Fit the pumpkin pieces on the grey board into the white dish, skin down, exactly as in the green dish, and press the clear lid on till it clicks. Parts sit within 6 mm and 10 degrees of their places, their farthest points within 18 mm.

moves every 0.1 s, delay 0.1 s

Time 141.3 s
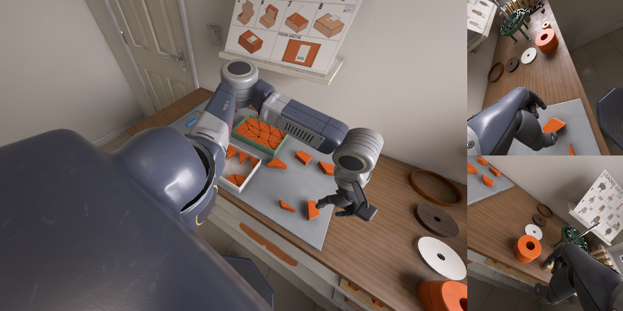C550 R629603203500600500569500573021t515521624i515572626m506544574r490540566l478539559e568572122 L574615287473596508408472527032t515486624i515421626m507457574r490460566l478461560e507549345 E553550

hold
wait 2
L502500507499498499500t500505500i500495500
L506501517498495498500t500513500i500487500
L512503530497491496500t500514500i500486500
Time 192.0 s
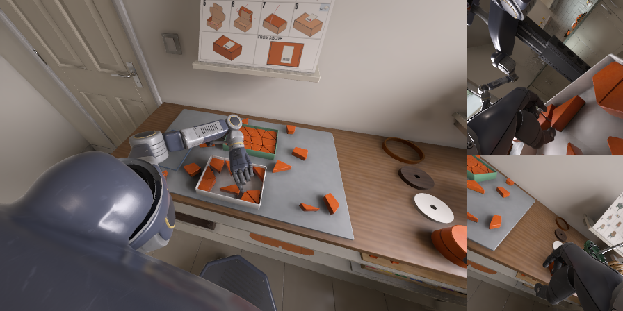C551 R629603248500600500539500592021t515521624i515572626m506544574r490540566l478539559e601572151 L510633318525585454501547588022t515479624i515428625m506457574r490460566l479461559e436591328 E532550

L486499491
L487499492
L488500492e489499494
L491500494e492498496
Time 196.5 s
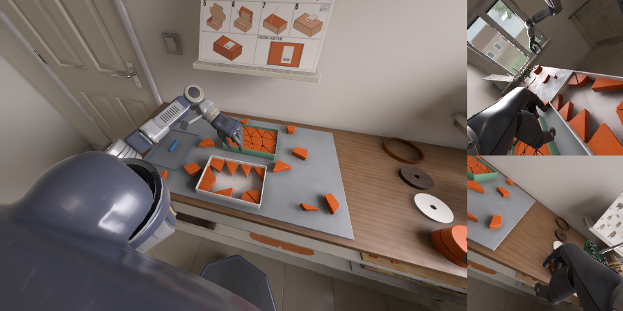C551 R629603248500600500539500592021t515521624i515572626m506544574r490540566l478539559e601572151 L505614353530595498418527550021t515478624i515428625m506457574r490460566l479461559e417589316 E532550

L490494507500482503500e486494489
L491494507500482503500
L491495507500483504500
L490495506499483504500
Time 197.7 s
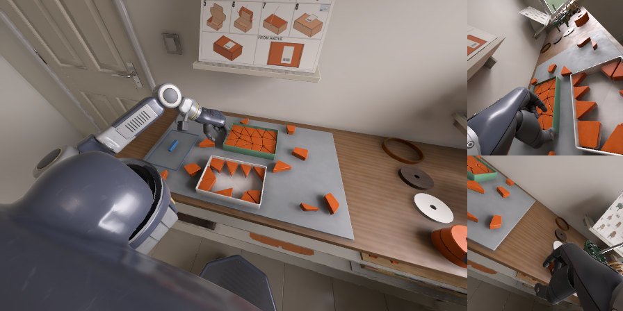C551 R629603249500600500539500592021t515521624i515572626m506544574r490540566l478539559e601572151 L488607358509599509405511473021t515478624i515428625m506457574r490460566l479461559e401578300 E532550

L482495495497482503500
L481495493497482502500
L479494491496482502500e490486482
L478494490496482502500e490484481
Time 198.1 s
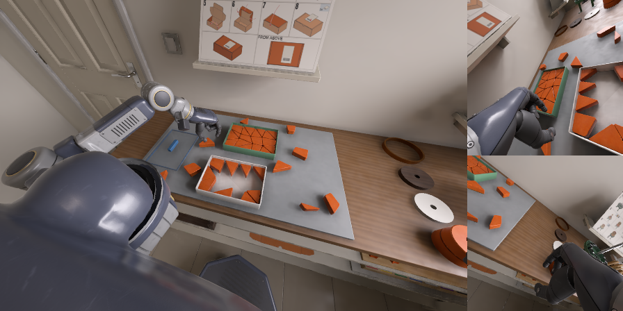C551 R629603249500600500539500592021t515521624i515572626m506544574r490540566l478539559e601572151 L480605356504600506415506447021t515478624i515428625m506457574r490460566l479461559e396573293 E532550

L479495489496483502500
L483496490497486501500
L488497494498491501500
L493498496499495501500
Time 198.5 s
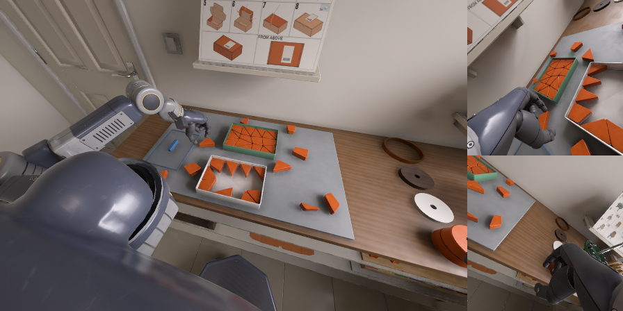C550 R629603249500600500539500592021t515521624i515572626m506544574r490540566l478539559e601572152 L472603352501600501430501429021t515478624i515428625m506457574r490460566l479461559e393569286 E532550

hold
hold
hold
R499497499e500497500 L499497499e500497500
R499491499e500491500 L499491499e500491500
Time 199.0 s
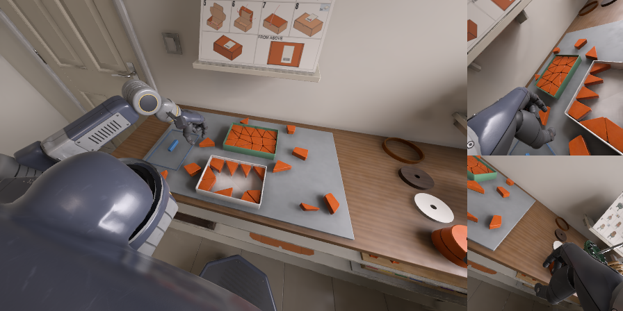C551 R629603249500600500539500592021t515521624i515572626m506544574r490540566l478539559e601571151 L471602352500600500432500427021t515478624i515428625m506457574r490460566l479461559e393568286 E532550

R499483499e500484500 L499483500e500484500
R500477499e500479500 L500477499e500479501
R500474499e501477501 L500474499e500477501
R499476499e501477500 L500476499e500477500
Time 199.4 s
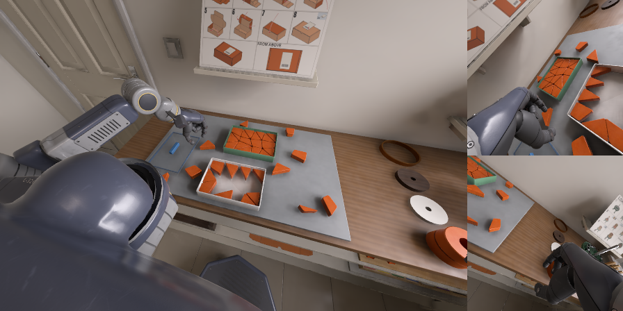C551 R630602249500600500539500592021t515521624i515572626m506544574r490540566l478539559e602570152 L471601352500600501432500427021t515478624i515428625m506457574r490460566l479461559e393567286 E532550

R499479499e500480500 L499480499e500479500
R500480499e500481500 L499480499e500480500
R500479499e500480500 L499479499e500481500
R499480499e500480500 L500480499e500481500
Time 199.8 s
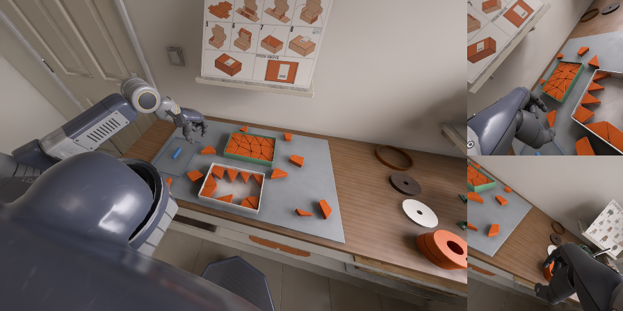C551 R630601249500600500539500592021t515521624i515572626m506544574r490540566l478539559e602570152 L471601352500600501432500427021t515478624i515428625m506457574r490460566l479461559e393566286 E532550

R499485499e499482499 L500485499e500482499
R499493499e498489499 L499493499e500489499
L499498499
hold
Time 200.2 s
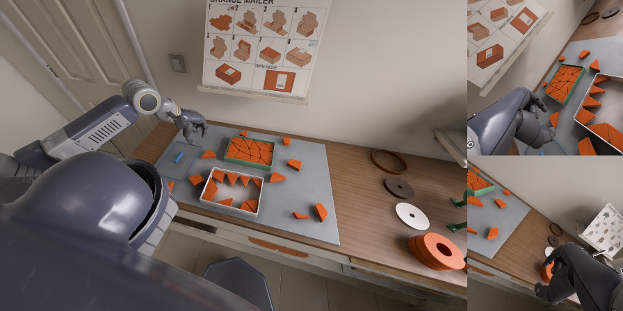C550 R629603249500600500539500592021t515521624i515572626m506544574r490540566l478539559e601572152 L471603352500600500432500427021t515478624i515428625m506457574r490460566l479461559e393568286 E532550

R500499499
hold
hold
B500500504
B500500513
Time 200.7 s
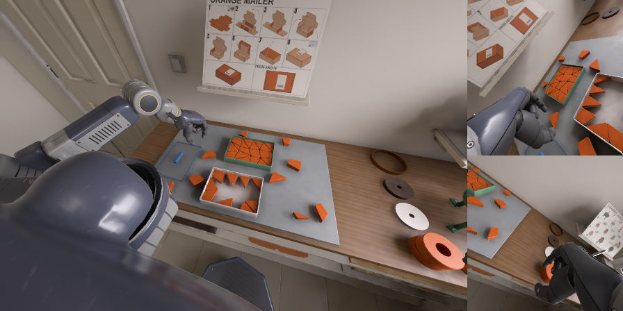C551 R629603249500600500539500592021t515521624i515572626m506544574r490540566l478539559e601572152 L471603352500600500432500427021t515478624i515428625m506457574r490460566l479461559e393568285 E532550

B500500523
B500500533
B500500543
B500500552
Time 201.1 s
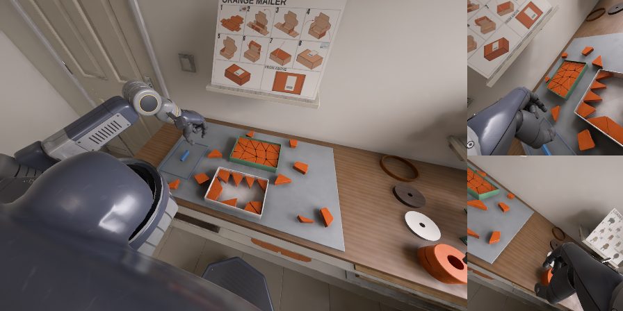C550 R629603249500600500539500592021t515521624i515572626m506544574r490540566l478539559e602572153 L471603352500600500432500427021t515478624i515428625m506457574r490460566l479461559e392568284 E532550

B500500559
B501501566
B501501571
B500500575
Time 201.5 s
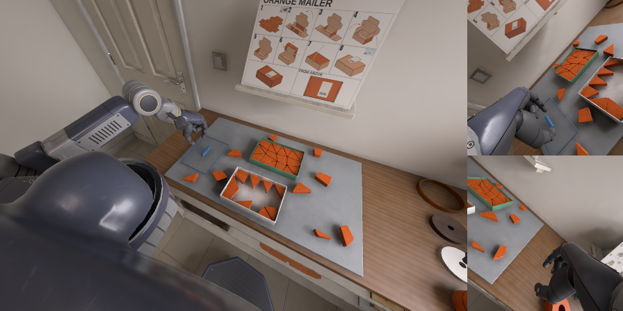C550 R629603249500600500539500592021t515521624i515572626m506544574r490540566l478539559e603572155 L471603352500600501432500427021t515478624i515428625m506457574r490460566l479461559e391568283 E532550

B500500577
B500500579
B500500579
B500500577
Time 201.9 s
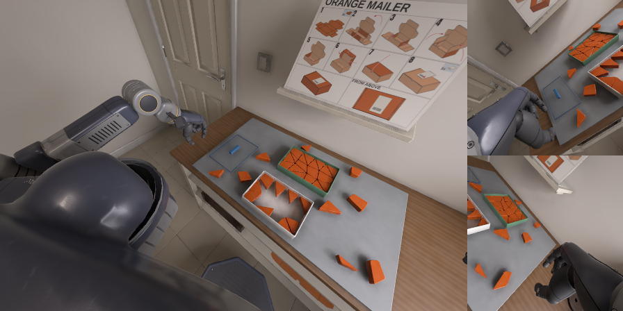C551 R629603249500600500539500592021t515521624i515572626m506544574r490540566l478539559e603572154 L471603352500600500432500427021t515478624i515428625m506457574r490460566l479461559e391568282 E532550

B501501573
B501501569
B500500563
B500500556
